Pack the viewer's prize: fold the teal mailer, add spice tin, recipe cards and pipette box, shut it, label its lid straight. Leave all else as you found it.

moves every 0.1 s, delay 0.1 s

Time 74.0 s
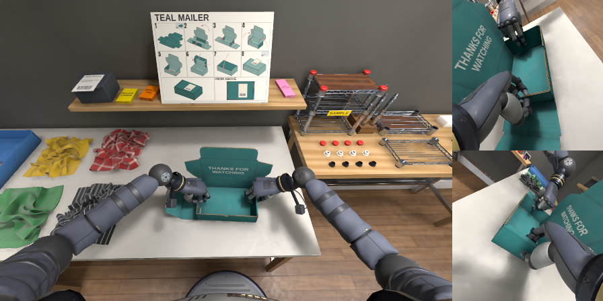C550 R531677328481598506402480503011t517536622i523562624m506562623r490543554l478542550e598624259 L474679325500599485405495469000t515461606i519446608m506455563r490457556l478458551e403618267 E500550

hold
hold
hold
hold
hold
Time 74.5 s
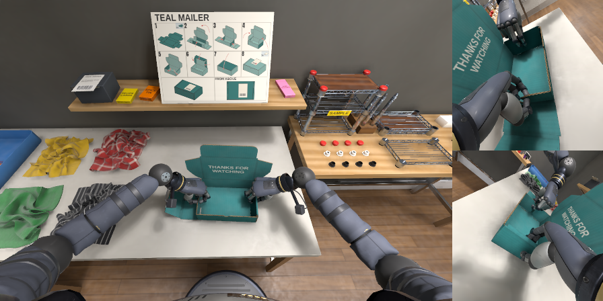C550 R531677328481598506402480503011t517535623i523562624m506562623r490543554l478542550e598624259 L475678325500599485405495469000t515461606i519447608m506455563r490457556l478458551e403618267 E500550

hold
hold
hold
R503521498
R503515498t501518493i499495498m500496498r500499501l501499501
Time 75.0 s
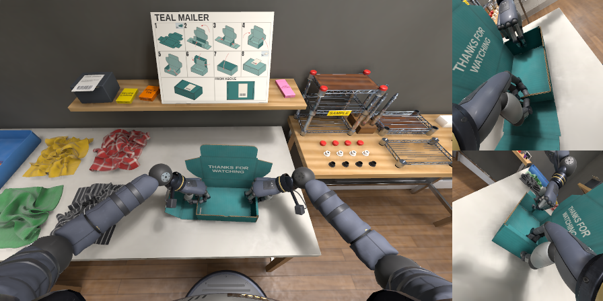C550 R531677328481598506402481503012t516535623i523562624m506562623r490544555l478542550e598624259 L475678325500599485405495469000t515461606i519447608m506455563r490457556l478458551e403618267 E500550

R503510498t502525489i499491497m500492497 L501503503
R502505498
R501502499t503526488i499489496m499490496
R501499499t503527488m499490496
R501499499i498490497
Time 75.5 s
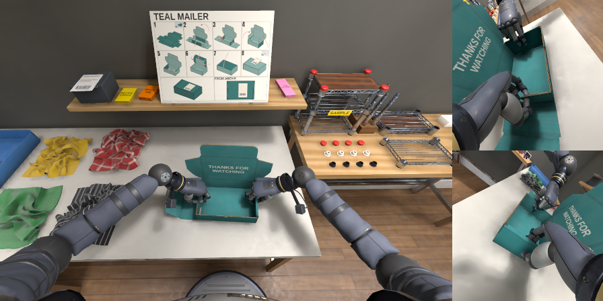C551 R531677326482598503402482504007t515537622i523559623m506559623r490543556l478541551e598624257 L475678324500599485405495469000t515461606i519447608m506455563r490457556l478458551e402618265 E500550

R500499500t504528487 Lt505483489i503515490
Rt504529486i499491497m500493497
Ri499491497m500492497l500501499
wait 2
Rr500500499
hold
Rt504526488i499492497m500493497
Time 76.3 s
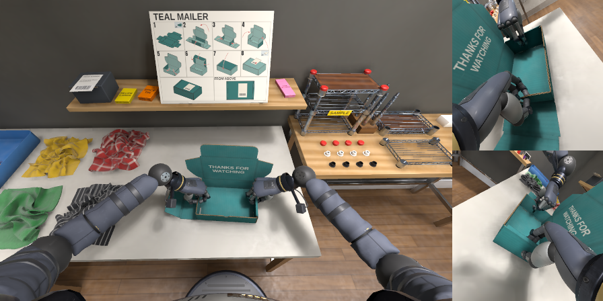C551 R531676325482598501402481504004t515538623i523557624m506557623r490544556l478542551e598624257 L474678324500599485405495469000t515461606i519447608m506455563r490457556l478458551e402618265 E500550

R500503500t504523491i499494498m500495498
R500506500t503520493i500496499m500497499
R500508500t503518493i500497499m500498499
R500510500t502517494i500498499
R500513500t502516494m500499499
R500515500t501514495m499498499
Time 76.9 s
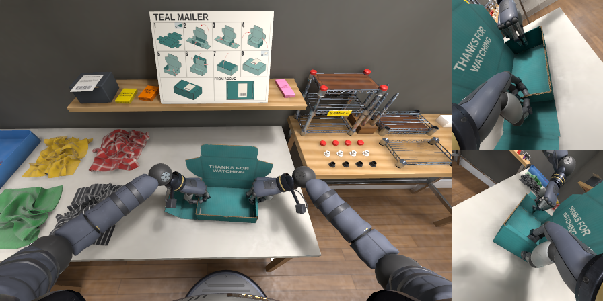C550 R531677326481598502402481504005t515537624i523557624m506557623r490544556l478542550e598624258 L474678324500599485405495469000t515461606i519447608m506455563r490457556l478458551e403618266 E500550

R501517500
R501518499t501513496m500498500
R501519499
hold
Rt501513496
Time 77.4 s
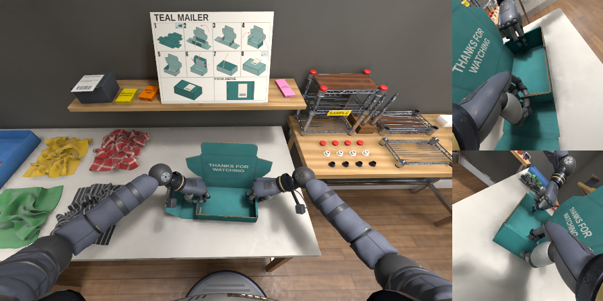C550 R531677327481598504402480504005t516537624i523557624m506558623r490544556l478542550e598624259 L475678325500599485405495469000t514461606i519447608m506455563r490457556l478458551e403618267 E500550

Rm500499499
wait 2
R502513499496500505500 L500502502t503491495i501508496
R502509499497500510500t501513496 L500499502t500501500i500501500
R501508499497501509500 L501497502t500502500i500499500
Ri500498500 L501496501t500501500
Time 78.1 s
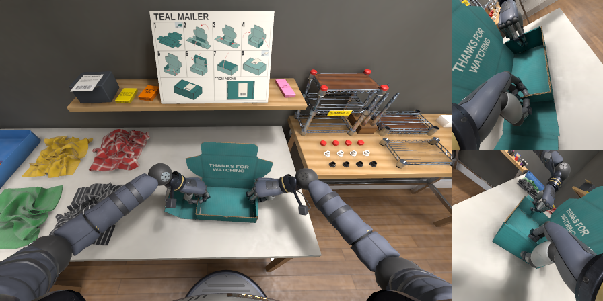C550 R532677326472596504404472503006t516537624i523558624m506558623r490544557l478542550e598625256 L474678324500599485405495469000t514462606i519447608m506455563r490457556l478458551e402618266 E500550

R500508499 L500495500t500501500i500498500
Rt501512496 L499494501i500499500
R500508499498500500500 L500489502t501508501i499490499m500501503r500501502l500501501
Ri499496498 L499482502t502503500i500495499m500501505l500500503
L496473502501501499500t502508501i499491500m500501507r500502506l500501504
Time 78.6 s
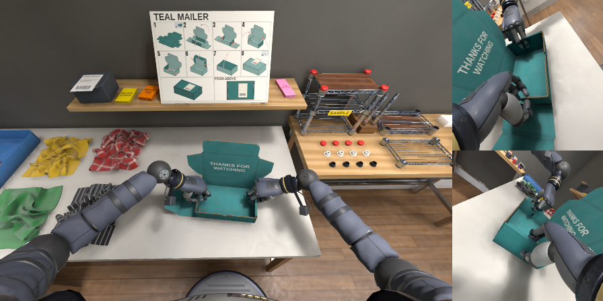C550 R531677326471596503404471504006t516537624i524559625m506558623r490544557l478542550e597625256 L475673324499599484405494469003t515467606i518440608m506456564r490457557l478458552e401617266 E500550

L493468502502502498500t502504500i499496500m500500506r500501503l501502506
L489474501505505494500t501506501i499494500m500500506r500503504
L486485501509507490500t501503500r500502504l500500502
L484493501511508488500t500504500i499496500l500500502
L482494502512509488500t500504499i499497500m500500501
